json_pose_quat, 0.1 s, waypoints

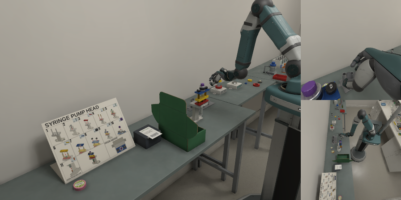R 121 -515 255, 49 -53 -69, -58 -79 20, 11, tips 17 29 106, 17 66 108, 6 44 74. Base. Camera 1110 591 763, -41 -82 -39, -89 46 -4
{"arm": {"position": [0.121, -0.515, 0.255], "rotation": [0.205, 0.884, -0.250, 0.337], "gripper": 0.011, "thumb": [0.017, 0.029, 0.106], "index": [0.017, 0.066, 0.108], "middle": [0.006, 0.044, 0.074]}, "base": [0.000, 0.000, 0.000]}

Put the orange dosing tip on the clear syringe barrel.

{"arm": {"position": [0.089, -0.542, 0.194], "rotation": [0.282, 0.827, -0.280, 0.398], "thumb": [0.017, 0.028, 0.107], "index": [0.017, 0.065, 0.108]}}
